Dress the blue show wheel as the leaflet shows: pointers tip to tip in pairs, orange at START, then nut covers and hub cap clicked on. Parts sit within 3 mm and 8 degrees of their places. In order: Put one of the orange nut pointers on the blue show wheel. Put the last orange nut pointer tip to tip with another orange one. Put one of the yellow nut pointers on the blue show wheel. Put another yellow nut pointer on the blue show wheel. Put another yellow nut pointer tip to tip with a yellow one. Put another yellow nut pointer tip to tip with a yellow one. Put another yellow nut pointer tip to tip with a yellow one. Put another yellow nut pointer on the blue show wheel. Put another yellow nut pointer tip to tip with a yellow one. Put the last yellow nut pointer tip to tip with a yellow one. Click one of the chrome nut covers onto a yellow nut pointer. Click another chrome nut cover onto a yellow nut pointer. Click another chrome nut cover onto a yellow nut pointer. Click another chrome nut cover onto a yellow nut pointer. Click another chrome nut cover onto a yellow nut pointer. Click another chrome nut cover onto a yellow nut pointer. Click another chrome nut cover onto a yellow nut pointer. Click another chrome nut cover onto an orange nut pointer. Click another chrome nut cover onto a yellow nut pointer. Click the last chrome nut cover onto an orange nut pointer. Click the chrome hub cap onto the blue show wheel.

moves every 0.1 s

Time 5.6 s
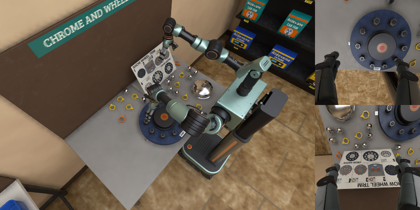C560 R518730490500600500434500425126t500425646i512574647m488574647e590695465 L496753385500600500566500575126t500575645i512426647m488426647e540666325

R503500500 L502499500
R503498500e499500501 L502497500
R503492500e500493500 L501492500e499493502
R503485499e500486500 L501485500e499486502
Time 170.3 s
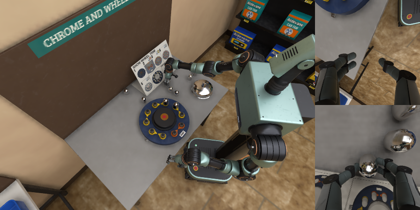C560 R524815493500600500456500410035t500474645i512527646m488526646e593734459 L527782308466594504587533464052t500535646i512466646m488466646e621752293

R501487499i500481494m500481494
R500474497500499500500t500521493i500482495m500482495
R496460490500497500500t500520493
R492452480500495500500i500483495m500483495
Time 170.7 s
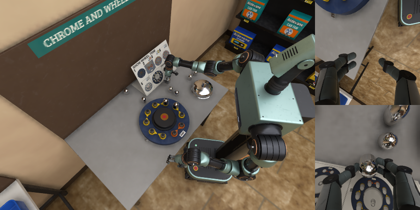C560 R523802490500600500459500409035t500474645i512527646m488526646e597735461 L527782308466594504587533464052t500535646i512466646m488466646e621752293

R486456466500495500500t500519493
R480465453500494500500t500519494i500484496m500484496
R476477446499494499500
R474486443499494499500
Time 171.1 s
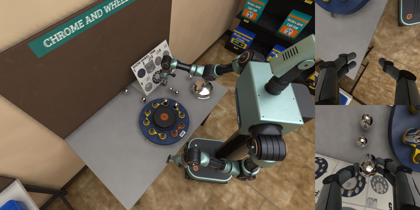C560 R514790470500600500467500406035t500474645i512527646m488526647e593737453 L527782308466594504587533464052t500535646i512466646m488466646e621752293

R474493442500494500500
R475497443500494500500t500518494i500485496m500485496
R475499442500495500500
R475500443500495500500t500517494
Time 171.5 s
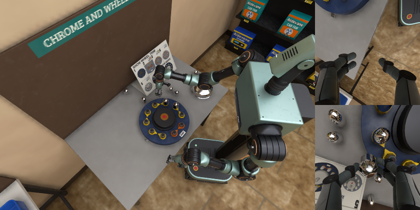C560 R503789446500600500474500403035t500474645i512527646m488526647e582738435 L527782308466594504587533464052t500535646i512466646m488466646e621752293

R478500450500495500500
R481501458500495501500
R488504472
R495507486
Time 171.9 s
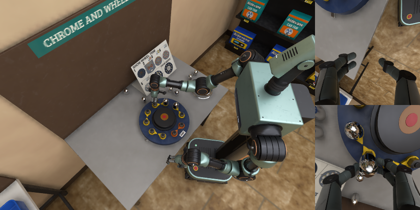C560 R496790430500600500480500402035t500474645i512527646m488526647e575734423 L527782308466594504587533464052t500535646i512466646m488466646e621752293

R499505496500499500500
hold
hold
R502499500
hold
